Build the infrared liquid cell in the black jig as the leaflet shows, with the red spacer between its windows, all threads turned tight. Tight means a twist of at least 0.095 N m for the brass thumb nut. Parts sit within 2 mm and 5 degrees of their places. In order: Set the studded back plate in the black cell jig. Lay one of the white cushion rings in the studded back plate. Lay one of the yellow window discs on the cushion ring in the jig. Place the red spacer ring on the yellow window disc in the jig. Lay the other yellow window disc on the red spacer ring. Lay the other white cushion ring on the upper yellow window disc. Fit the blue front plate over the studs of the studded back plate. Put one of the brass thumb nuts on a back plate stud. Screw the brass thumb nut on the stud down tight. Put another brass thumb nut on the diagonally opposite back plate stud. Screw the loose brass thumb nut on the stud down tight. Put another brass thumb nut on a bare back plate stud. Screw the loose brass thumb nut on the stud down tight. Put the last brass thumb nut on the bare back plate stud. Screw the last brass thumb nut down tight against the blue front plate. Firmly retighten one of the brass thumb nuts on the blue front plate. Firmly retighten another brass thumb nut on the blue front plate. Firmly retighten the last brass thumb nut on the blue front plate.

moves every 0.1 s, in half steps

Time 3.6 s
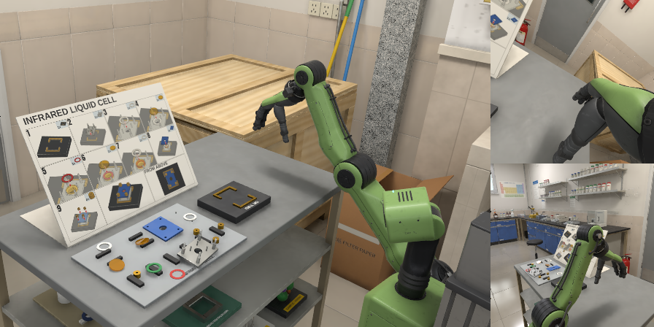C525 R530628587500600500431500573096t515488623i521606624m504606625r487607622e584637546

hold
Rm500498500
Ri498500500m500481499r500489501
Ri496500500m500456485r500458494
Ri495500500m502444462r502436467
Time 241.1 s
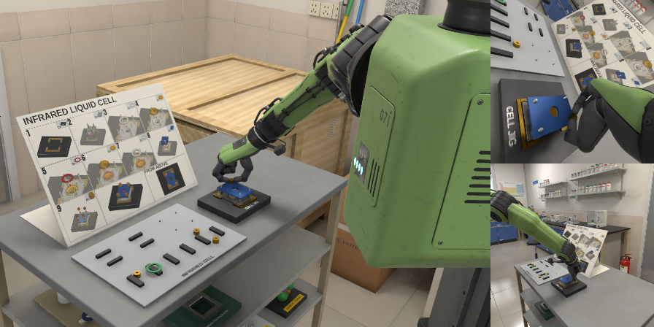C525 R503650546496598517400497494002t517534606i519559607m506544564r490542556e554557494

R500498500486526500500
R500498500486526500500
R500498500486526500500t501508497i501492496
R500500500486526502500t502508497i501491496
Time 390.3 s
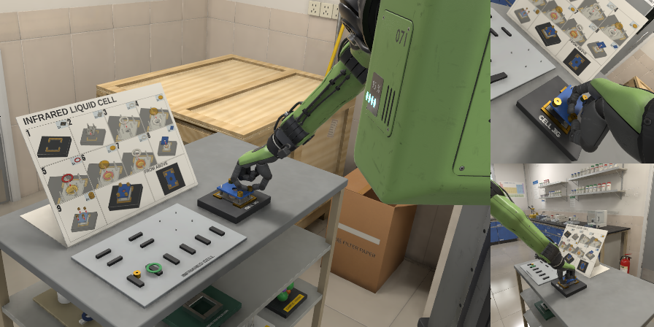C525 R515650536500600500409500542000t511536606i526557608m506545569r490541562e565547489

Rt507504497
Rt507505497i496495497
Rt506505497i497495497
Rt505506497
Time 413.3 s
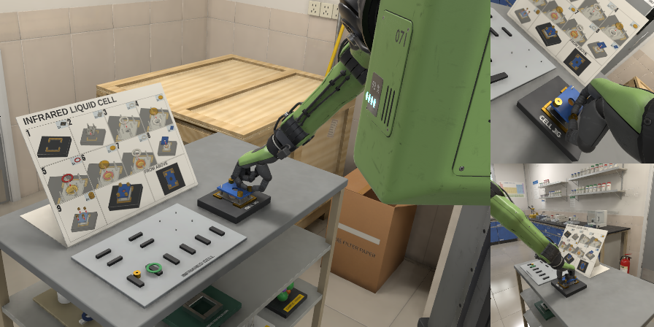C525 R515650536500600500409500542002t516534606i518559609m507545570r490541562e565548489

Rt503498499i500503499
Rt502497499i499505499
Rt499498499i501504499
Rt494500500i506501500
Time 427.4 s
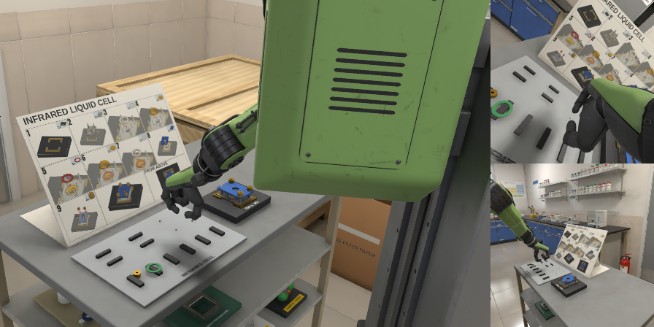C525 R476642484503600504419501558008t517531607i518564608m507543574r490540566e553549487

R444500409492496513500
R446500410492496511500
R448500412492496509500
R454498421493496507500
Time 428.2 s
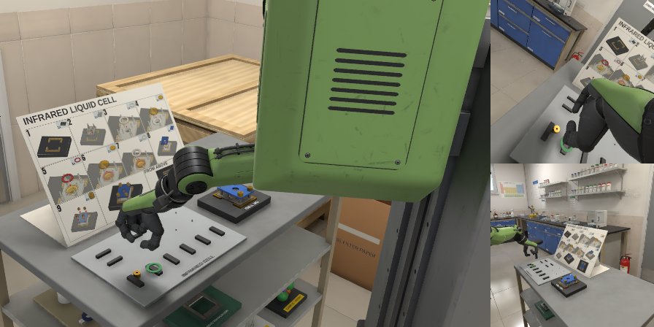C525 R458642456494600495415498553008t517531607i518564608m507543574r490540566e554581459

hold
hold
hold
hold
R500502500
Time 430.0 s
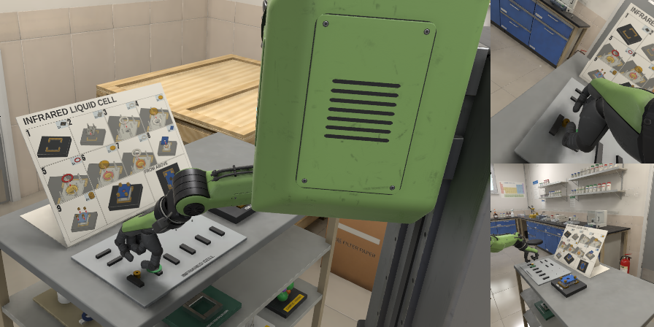C525 R458654455495600494415499553012t517528607i517566608m507543574r490540566e554590455

R498532502498500500500
R500526500
R500520500
R500516502
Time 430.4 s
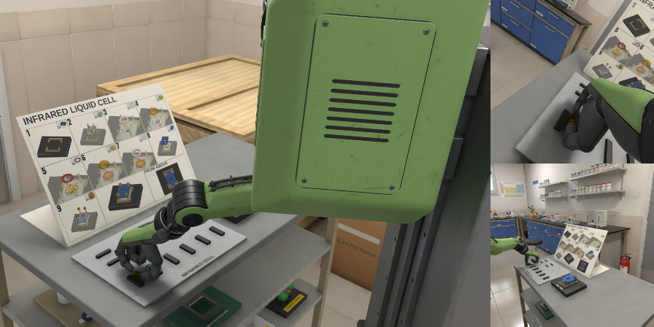C525 R458660455495600493415500553013t517527607i517566608m507543574r490540566e553592452

R500508500
hold
R500500500500500500500
hold
R500500500
hold
Rt500505500i500495500
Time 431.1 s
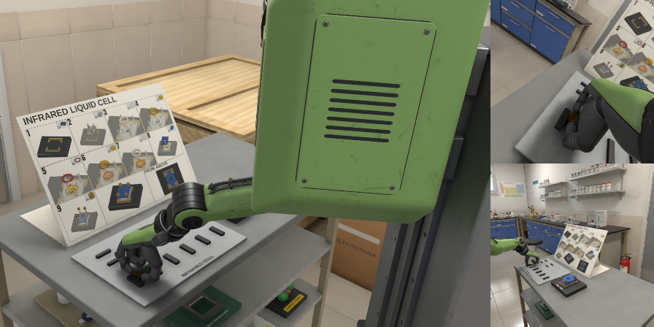C525 R458661455495600493415500553012t517527607i517566608m507543574r490540566e552592451

hold
Ri501495500
Rt500502500i501495500
Ri501495500
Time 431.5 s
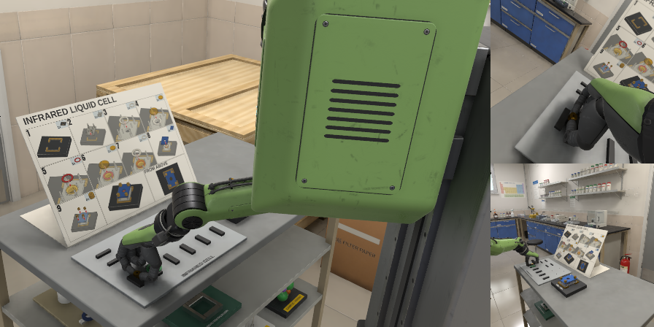C525 R458661455495600493415500553004t517532607i518560608m507543574r490540566e552592451

Rt500502500i500495500
Rt500499499i500499499
Rt501502498i501497498m500500498r500500498
Rt501503497i501497497m500500497r500500497
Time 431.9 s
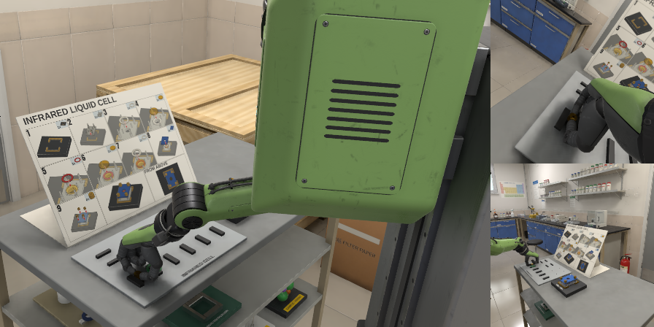C525 R458661455495600493415500553004t518532606i519558608m507543573r490540565e552592451

Rt501505498i501495498m500500497
Rm500500497r500500497
Rm500500497r500500497
Rm500500497
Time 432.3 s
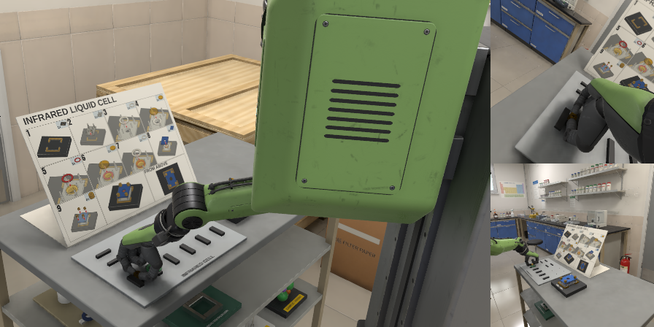C525 R458661455495600493415500553002t518533606i519558608m507543569r490540561e552592451

Rm500500497r500500497
R500494500
R500484500m500500497r500501497
R500474500502500500500
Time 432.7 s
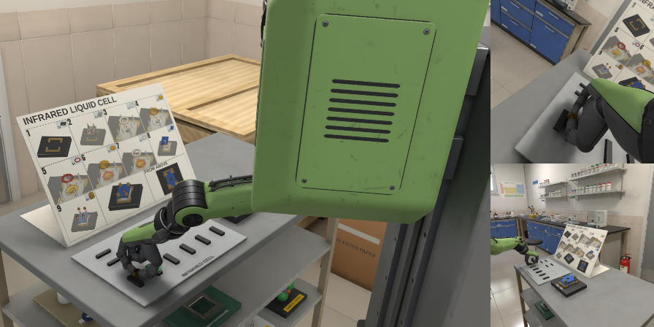C525 R458658455495600493415500553002t518534606i519558608m507543565r490541558e553592452

R500468498
R500474498m500501498r500501499
hold
R500496500
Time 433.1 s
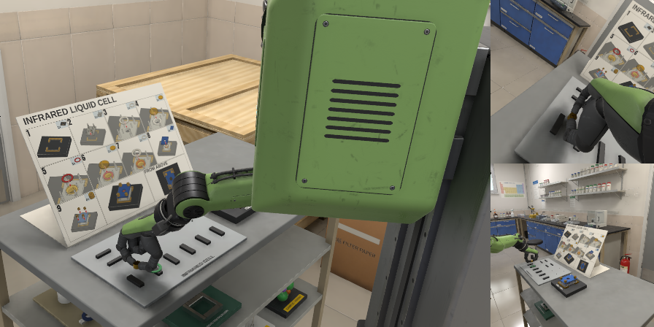C525 R458654455495600494415499553003t518534606i519558608m507544563r490542556e553590454

Rm500501499r500501499
hold
R506498511500502500500
R517496529502504502500
R532494552502504502500
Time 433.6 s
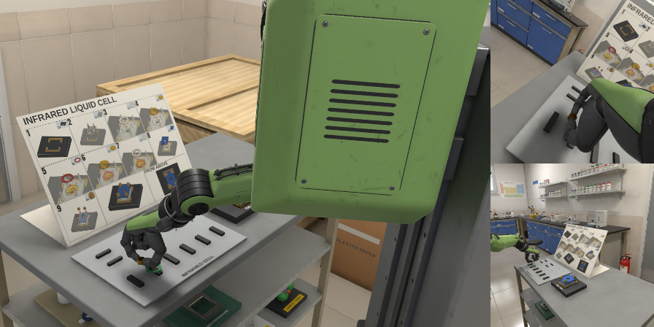C525 R460654459494600494416498554003t518534606i519558608m507545562r490543556e555587458

R543494572502506502500
R549496583
R548498589498502500500
R546498591498498498500
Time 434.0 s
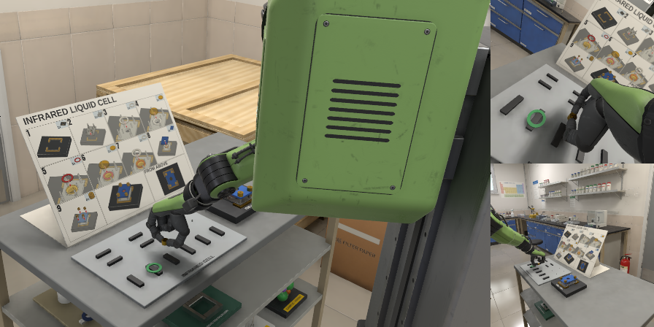C525 R470653477493600494417498556003t518534606i519558608m507545562r490543556e557570475

R543498592499496496500
R539498594497494493500
R537496595495494491500
R532494597497492491500
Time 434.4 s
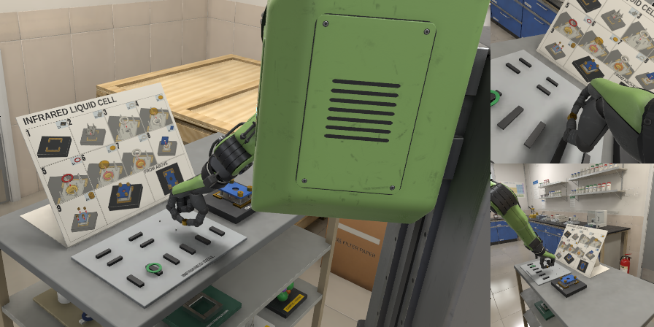C525 R479652497499600491415504552003t518534606i519558608m507545562r490543556e550550490

R530492598497492491500t499503499i501494497
R528490598497492491500
R528486596499492494500
R531484594503492496500
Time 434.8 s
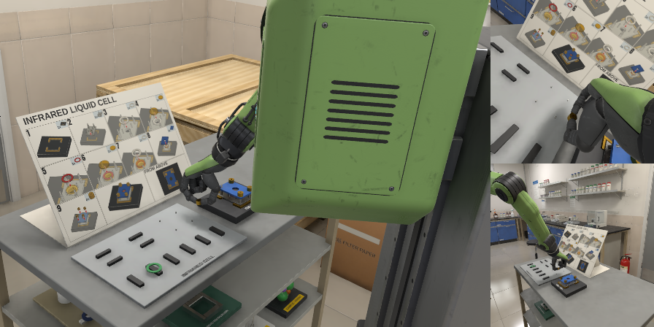C525 R485650518504599490412509547003t518533606i519558608m507545562r490543556e542540495

R535482591505494497500
R539484582504494499500
R542488566504496501500
R538494549506496503500
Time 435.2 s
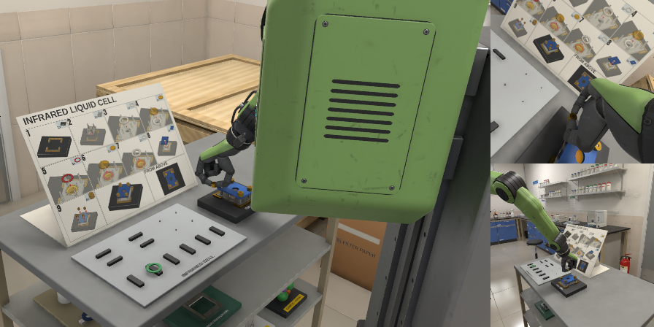C525 R493647534505600492410508544003t518533606i519558608m507545562r490543556e541539496

R532498536
R523500522504498503500
hold
hold
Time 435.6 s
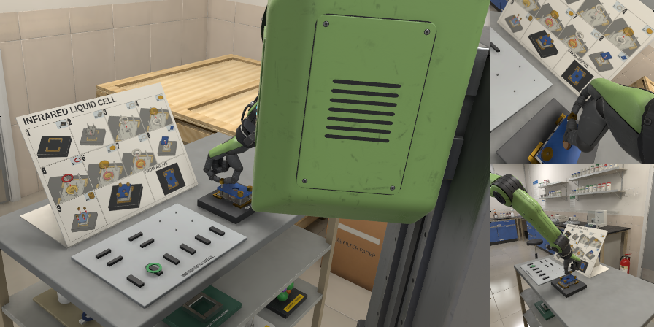C525 R497647538504600494410506542003t518533606i519558608m507545562r490543556e544542494

hold
hold
R500504498502500500500
R500508498504500503500
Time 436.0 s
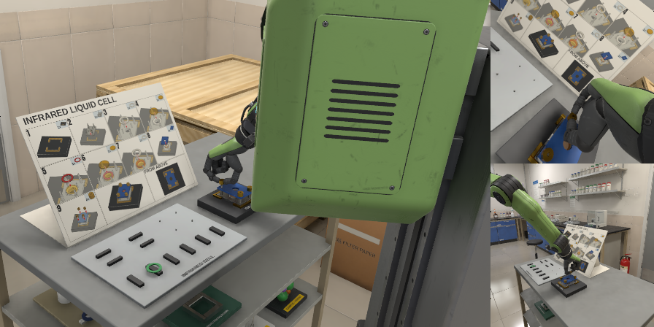C525 R497648538503600495410505542003t518533606i519558608m507545562r490543556e544542494

R500510498506500503500
R500510500506500503500
R500508500504500503500
R502508498502502502500
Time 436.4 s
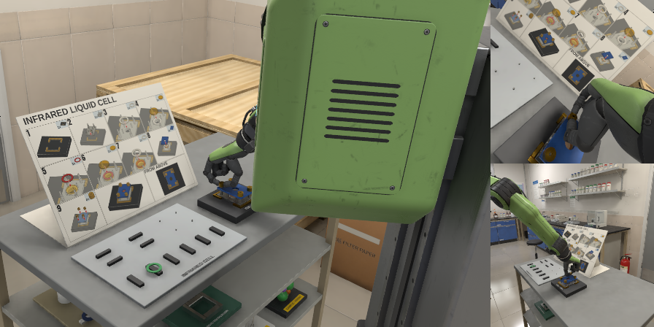C525 R497650538501600498410502543003t517533606i519558608m507545562r490543556e546545493

R500506498
hold
hold
R500500498500500500500t501505498i501495498m500500501
Rt500500499i500502499m500500502r500500502
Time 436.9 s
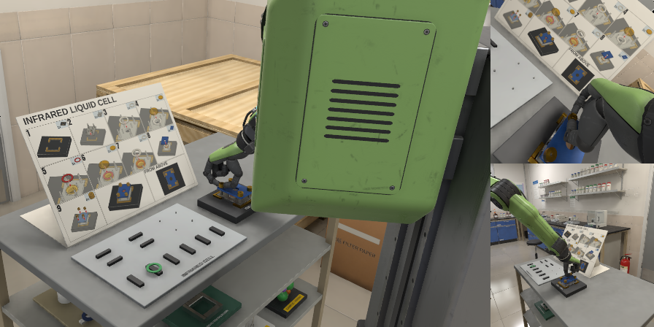C525 R497650538501600499410501543003t517533607i519558608m507545563r490543556e546546492

Rt500498500i500505500r500499502
Rt498498500i503504500m500500503r500499503
Rt493499500i506501500
Rt491501500i509497500m500500502r500500502
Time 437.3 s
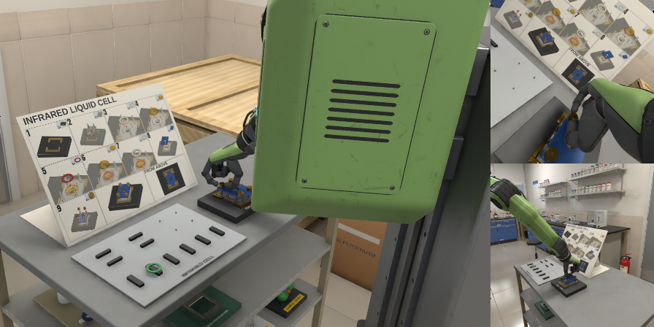C525 R497650538501600499410501543007t515531606i522562608m507545566r490542558e546546492

Rt491502500i507496500m500500502
Rt495503500i503496500r500500501
Rt501506500i499494499r500500501
Rt505508499i496492498
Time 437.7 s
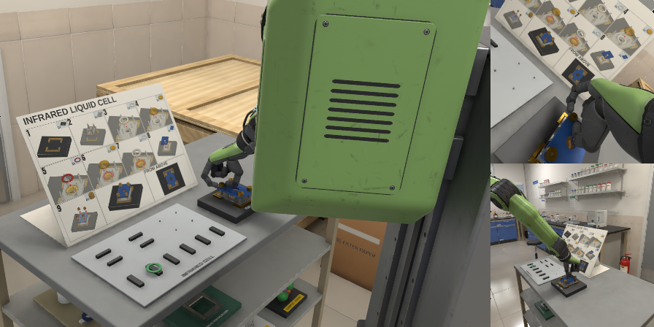C525 R497650538501600499410501543001t507535606i528557608m507545568r490542560e546546492

Rt507506499i496493498m500500501r500500501
Ri496495498
hold
Rt505504498i496496497
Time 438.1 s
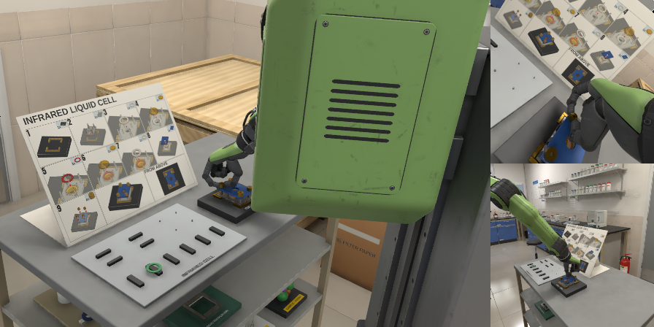C525 R497650538501600499410501543000t510537607i526555608m507545568r490542561e546546492

Rt506503497i496496497
Ri496496497r500499501
Rt507504497i496496497
Ri496496497
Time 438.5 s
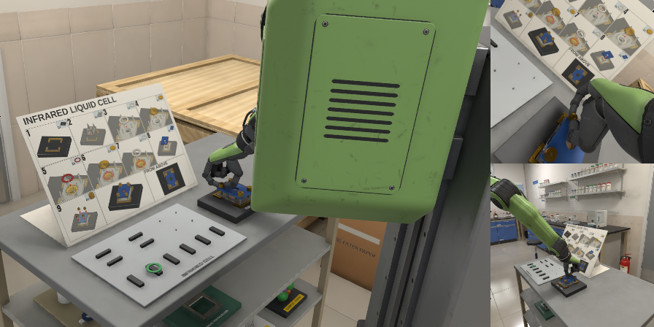C525 R497650538501600499410501543002t514534607i522557608m507545569r490541561e546546492

Rt506505497
Rt502499500i498500500
Rt502498500i500502500m500500501
Rt501497500i500505500
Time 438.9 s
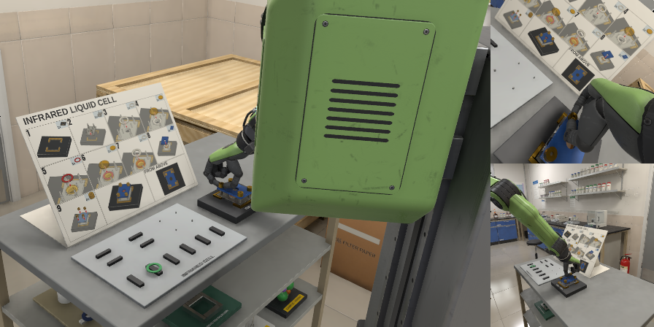C525 R497650538501600499410501543004t518533607i518559609m507545569r490541562e546546492

Rt499498499i501504499
Rt495499499i505502499
Rt491501500i509498500
Rt489502500i509496500
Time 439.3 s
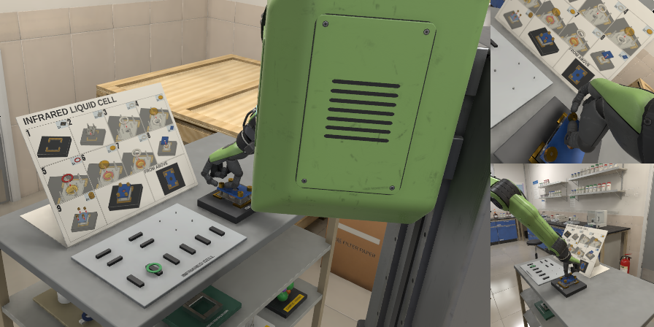C525 R497650538501600499410501543008t514531606i523562608m507545569r490541562e546546492

Rt492503500i505495500
Rt498505500i500495499
Rt504507499i497493498
Rt506508499i496492498
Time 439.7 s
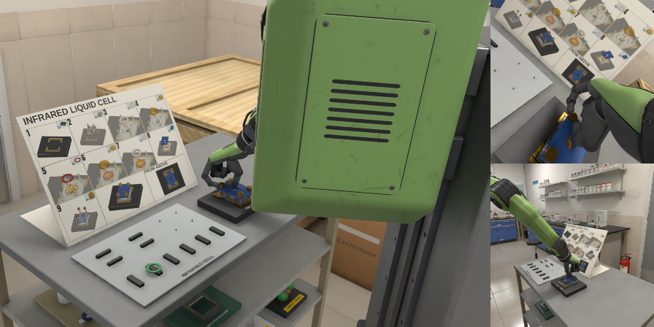C525 R497650538501600499410501543000t508536606i527556607m507545569r490541562e546546492

Rt506505499i497495498
Ri496496498
Rt506503498
Ri496496497
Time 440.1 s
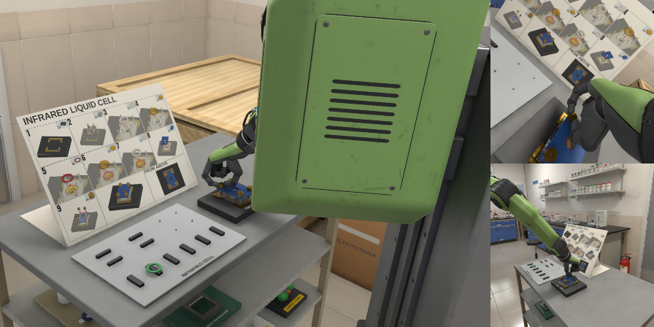C525 R497650538501600499410501543000t510536607i525556608m507545569r490541562e546546492

Rt506504497i496496497
Rt507504497i496496497
Ri496495497
Rt506505497
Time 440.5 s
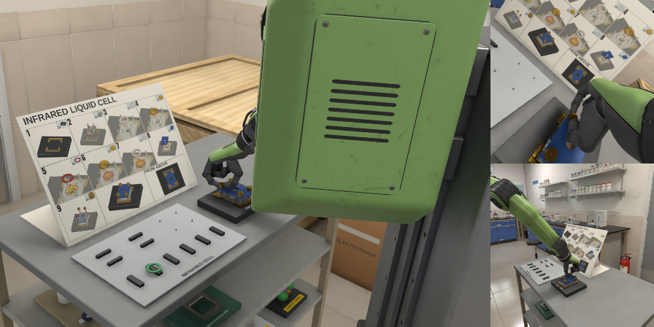C525 R497650538501600499410501543003t515534607i521558608m507545569r490541562e546546492

hold
Rt502499500i499501500
R500500498t501498500i499504500
Ri499505500
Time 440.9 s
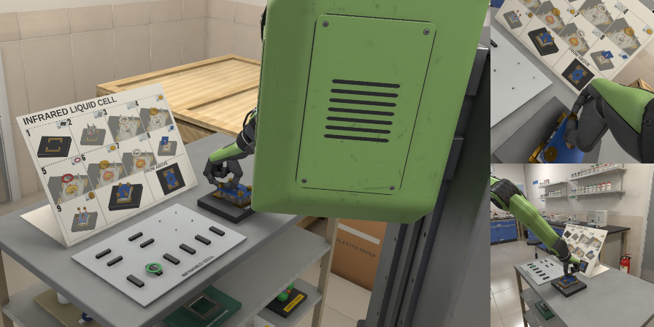C525 R497650538501600499410501543005t518533607i519560608m507545569r490541562e546546492

Rt497498499i503503499
Rt492500500i507500500
Rt489501500i510497500
Rt490503500i507496500
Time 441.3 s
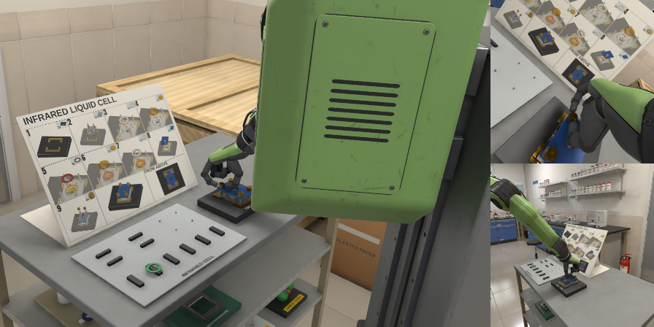C525 R497650538501600499410501543007t511532607i525562608m507545569r490541562e546546492

Rt496504499i503495499
Rt502506499i498493498
Rt506508499i496492498
Rt506506499i496494498
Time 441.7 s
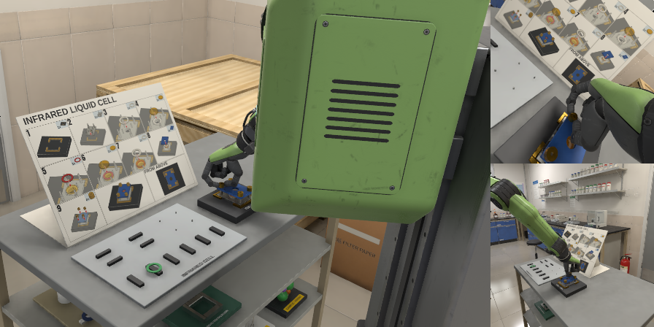C525 R497650538501600499410501543000t509537606i527555607m507545569r490541562e546546492

Rt505504499
hold
Rt506503498i496496497
Rt506503497i495496497
